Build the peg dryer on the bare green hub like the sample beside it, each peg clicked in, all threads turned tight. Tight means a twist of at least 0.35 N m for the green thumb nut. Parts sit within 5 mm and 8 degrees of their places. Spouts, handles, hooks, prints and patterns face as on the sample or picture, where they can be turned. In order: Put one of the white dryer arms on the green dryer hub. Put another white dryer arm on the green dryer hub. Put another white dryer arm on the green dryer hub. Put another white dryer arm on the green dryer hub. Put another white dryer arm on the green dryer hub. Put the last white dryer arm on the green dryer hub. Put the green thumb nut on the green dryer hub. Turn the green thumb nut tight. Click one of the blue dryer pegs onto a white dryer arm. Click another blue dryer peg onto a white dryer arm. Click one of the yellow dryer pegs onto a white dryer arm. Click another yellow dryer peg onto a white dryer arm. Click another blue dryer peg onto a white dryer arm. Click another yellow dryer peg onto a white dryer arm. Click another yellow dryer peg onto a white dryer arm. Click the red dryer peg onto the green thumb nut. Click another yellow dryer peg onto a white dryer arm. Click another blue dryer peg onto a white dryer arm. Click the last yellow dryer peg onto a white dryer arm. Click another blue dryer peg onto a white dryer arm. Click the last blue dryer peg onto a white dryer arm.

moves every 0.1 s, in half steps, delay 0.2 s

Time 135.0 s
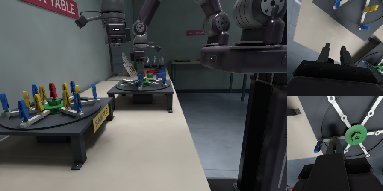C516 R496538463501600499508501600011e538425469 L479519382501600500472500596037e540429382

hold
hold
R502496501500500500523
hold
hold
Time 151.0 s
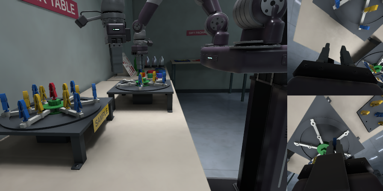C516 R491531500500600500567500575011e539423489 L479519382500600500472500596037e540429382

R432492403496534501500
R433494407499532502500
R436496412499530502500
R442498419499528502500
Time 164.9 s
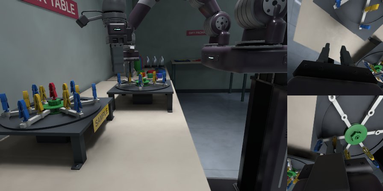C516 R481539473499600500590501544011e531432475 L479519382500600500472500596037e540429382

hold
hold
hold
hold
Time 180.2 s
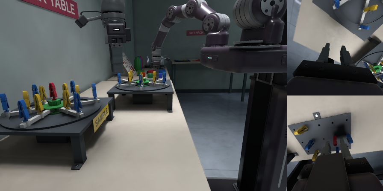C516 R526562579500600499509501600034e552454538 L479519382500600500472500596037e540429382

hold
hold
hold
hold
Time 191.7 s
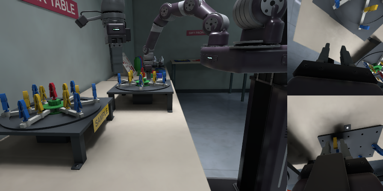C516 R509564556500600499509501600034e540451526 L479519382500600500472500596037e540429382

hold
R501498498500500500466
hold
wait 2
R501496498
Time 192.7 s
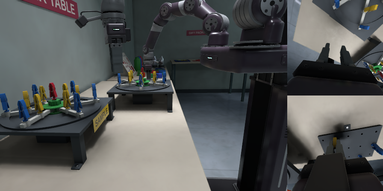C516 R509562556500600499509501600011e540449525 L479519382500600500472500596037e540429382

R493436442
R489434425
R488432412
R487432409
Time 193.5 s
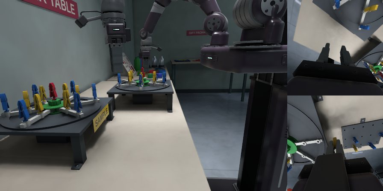C516 R504537526500600500509500600011e544426503 L479519382501600500472500596037e540429382

R485474399
R487486409
R490498432
R495508462
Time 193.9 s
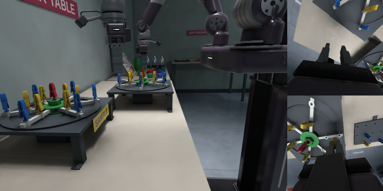C516 R501531505500600500509500600011e544421491 L479519382501600500472500596037e540429383

R498508484
R501506494
hold
hold
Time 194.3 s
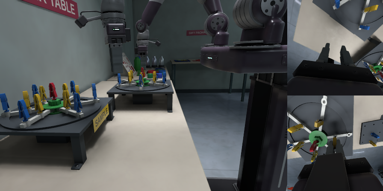C516 R500533500501600499509501600011e543421489 L479519382500600500472500596037e540429383

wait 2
R502498501
hold
R502498501
hold
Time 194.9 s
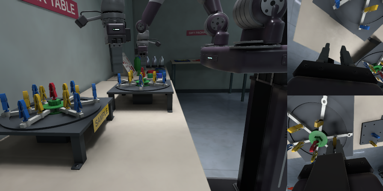C516 R500533500500600499509501600011e543421489 L479519382500600500472500596037e540429382

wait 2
R504506501500504500500
R506512501500508500500
R506512501
R504506501
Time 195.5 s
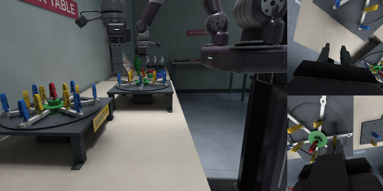C516 R500534501501600499511501599011e543422490 L479519382500600500472500596037e540429382

hold
hold
hold
R501502498
R501506498
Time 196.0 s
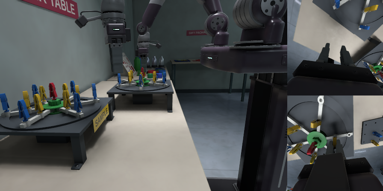C516 R501535501501600499512501599011e542423490 L479519382500600500472500596037e540429382

R502512500
R502516500
R502524500
R502532500
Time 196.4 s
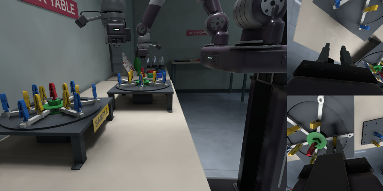C516 R501537500500600499512501599011e541424490 L479519382500600500472500596037e540429382

R502538501
R502538501
R502540501
hold
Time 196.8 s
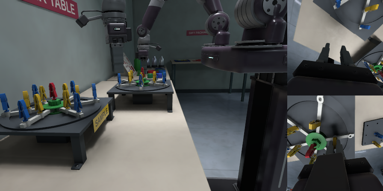C516 R501539500500600500512500599011e540425490 L480519381500600501472500596037e540429383

hold
R502522501
R502504501
R500498500500496500500
R498494500500492500500
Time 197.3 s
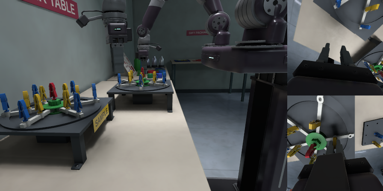C516 R501539500500600500512500599011e541425490 L480519382500600500472500596037e540429382

hold
hold
R504496499
hold
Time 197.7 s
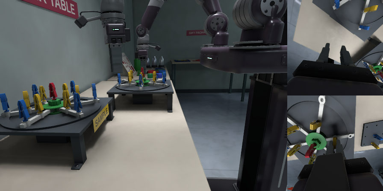C516 R500538501501600499509501600011e541424490 L479519382500600500472500596037e540429382

hold
R502498500500500500523
hold
hold
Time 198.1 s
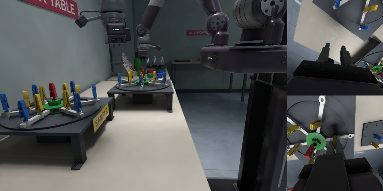C516 R500538501501600500509500600032e541424490 L479519382500600500472500596037e540429382

hold
R502492500
R502480500
R502462501
R505444505
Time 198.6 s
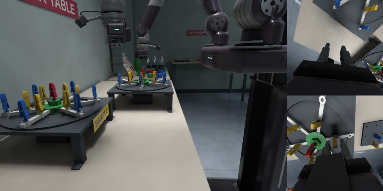C516 R500537501501600500509500600034e542423490 L479519382500600500472500596037e540429382

R510448516
R518470535
R525500556
R532522577
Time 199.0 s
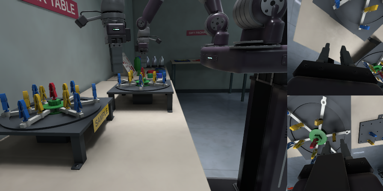C516 R501527503500600499509501600034e547418490 L479519382500600500472500596037e540429382

R539538589
R543546597
R543550597
R543550595
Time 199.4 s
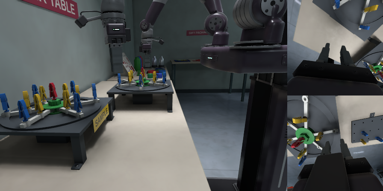C516 R508533519500600499509501600034e548422501 L479519382500600500472500596037e540429382

R543550595
R543550595
R539548587
R534544574
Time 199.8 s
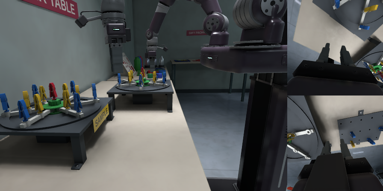C516 R517543539500600498509502600034e548430515 L479519382500600500472500596037e540429382

R525544554
R516552533
R508558515
R503556503
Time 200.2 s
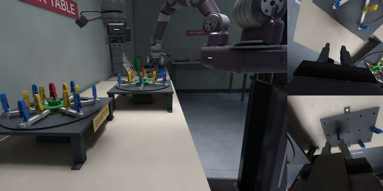C516 R523553553500600498509502600034e549439525 L479519382500600500472500596037e540429382

R502544500
R502522500
R501506498
hold
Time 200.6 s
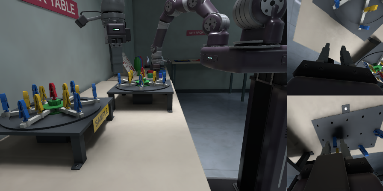C516 R523564555500600499509501600034e547446528 L479519382500600500472500596037e540429382

R501498498
hold
hold
hold
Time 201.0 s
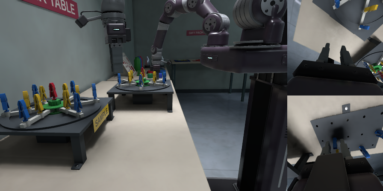C516 R523564554500600499509501600034e547446528 L479519382500600500472500596037e540429382

hold
hold
R501498498
hold
hold
hold
R501496498500500500466
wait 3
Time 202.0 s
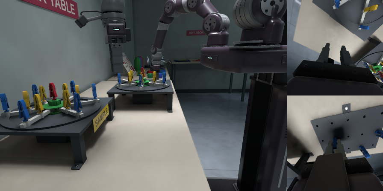C516 R523564554500600499509501600011e547446527 L479519382500600500472500596037e540429382

R502494500
R501484498
R498470492
R492454481
R481444463
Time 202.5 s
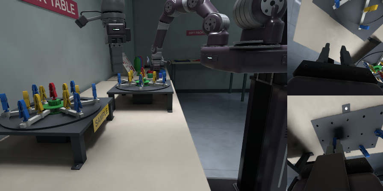C516 R523562554500600499509501600011e547444526 L479519382500600500472500596037e540429382

R472442441
R461440423
R455436414
R455434412
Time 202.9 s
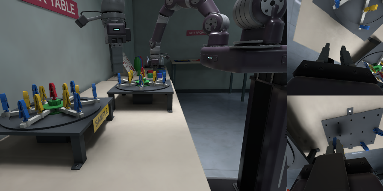C516 R518551545500600500509500600011e546434517 L479519382500600500472500596037e540429382

R455436412
R455440412
R456446416
R463464431
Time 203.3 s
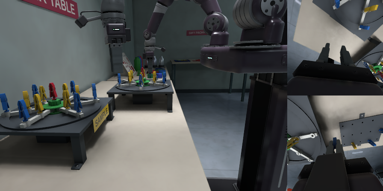C516 R508538528501600500509500600011e545424503 L479519382500600500472500596037e540429383

R476486452
R488500474
R496504491
hold
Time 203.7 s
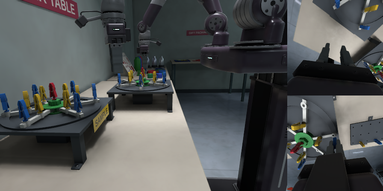C516 R502532515501600500509500600011e544422497 L479519382500600500472500596037e540429383

hold
hold
R502508501
R503516503
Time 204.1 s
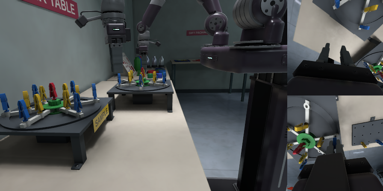C516 R501533514501600499509501600011e544422497 L479519382500600500472500596037e540429382

R500516502
R500508500
R502502500
hold
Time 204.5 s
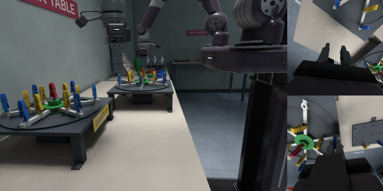C516 R501536515501600499509501600011e542424497 L479519382500600500472500596037e540429382

hold
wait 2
R502500500
R504502499500498500500
R504504499
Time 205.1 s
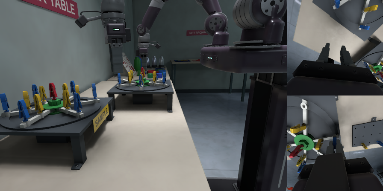C516 R501536515501600499509501600011e542424497 L479519382500600500472500596037e540429382

R504510499
R504516499
R504524499
R502532500
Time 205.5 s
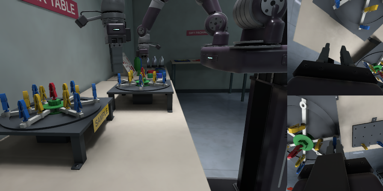C516 R501537515500600499508501600011e542425498 L479519382500600500472500596037e540429382

R502536500
R502536500
R502538501
hold
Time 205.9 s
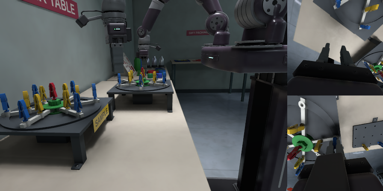C516 R501539515500600500508500600011e541427498 L480519381500600501472500596037e540429383

hold
R504520501
R504504501
R504498499
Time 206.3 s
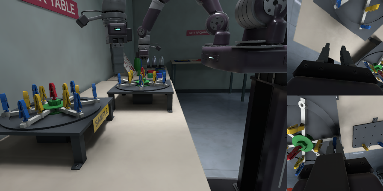C516 R501539515500600500508500600011e541426498 L480519381500600501472500596037e540429382

R504494499
hold
hold
R502496500
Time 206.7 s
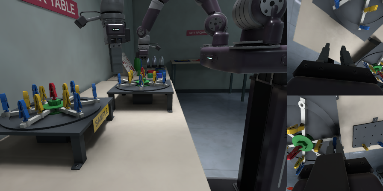C516 R501538515501600499508501600011e542426498 L479519382500600500472500596037e540429382

hold
hold
hold
R502498500500500502523
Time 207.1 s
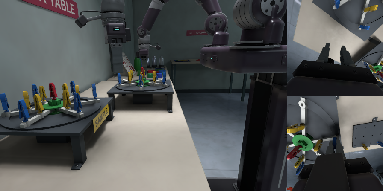C516 R501538515501600499508501600011e542425498 L479519382500600500472500596037e540429382

hold
hold
hold
R502492500
R502482500
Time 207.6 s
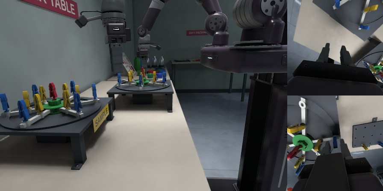C516 R502538515500600499508501600034e542425498 L479519382500600500472500596037e540429382

R502464500
R506446501
R512446509
R523464521
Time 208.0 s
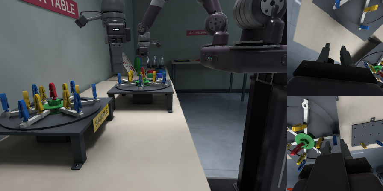C516 R502531515500600499508501600034e545421496 L479519382501600500472500596037e540429382

R538494538
R552518556500500498500
R563536566
R567548568
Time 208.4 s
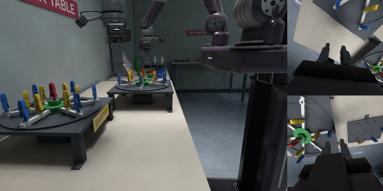C516 R509528523500600499508501600034e550419500 L479519382501600500472500596037e540429382

R570552570
R570554570
R568554570502502500500
R565552569
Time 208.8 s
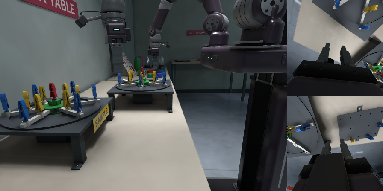C516 R523539537500600498508502600034e553424511 L479519382500600500472500596037e540429382

R562550562
R551544550
R535546535
R519554520
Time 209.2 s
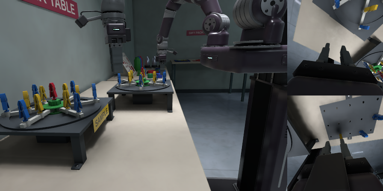C516 R535550550500600498509502600034e556431523 L479519382500600500472500596037e540429382

R510558508
R504552501
R502538500
R502520500
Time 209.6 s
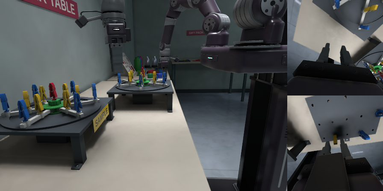C516 R538561553500600498509501600034e555440528 L479519382500600500472500596037e540429382

hold
R501500498
hold
hold
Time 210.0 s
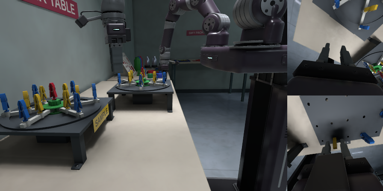C516 R538564553500600499509501600034e554443529 L479519382500600500472500596037e540429382

hold
R501496498500500500466
hold
hold
hold
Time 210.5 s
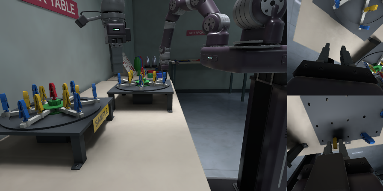C516 R538564553500600499509501600011e554443529 L479519382500600500472500596037e540429382

R502494500
R502486500500502500500
R501472494500506500500
R497460486500512500500
R491450471500518500500
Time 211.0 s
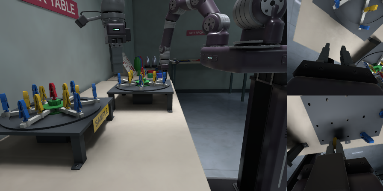C516 R538562553500600499510501600011e555440528 L479519382500600500472500596037e540429382

R485450452500526500500
R481450437500532500500
R478448425498536500500
R477446419498538500500
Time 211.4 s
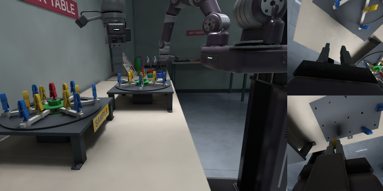C516 R535553546500600500525500597011e554431520 L479519382500600500472500596037e540429382

R475446420498538500500
R475450418499538502500
R474456416497538503500
R471462412496540501500
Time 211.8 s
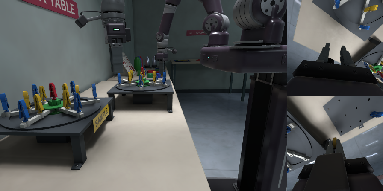C516 R529542530500600500550500586011e555421506 L479519382501600500472500596037e540429383

R470470408498540500500
R470476408498538500500
R470478406496538501500
R473480410496536501500
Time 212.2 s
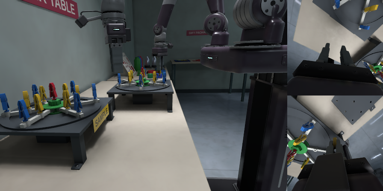C516 R523534511500600501573500569011e555416494 L479519382500600500472500596037e540429383

R472484416498536500500
R479492435498528500500
R486504458496518501500
R493508479
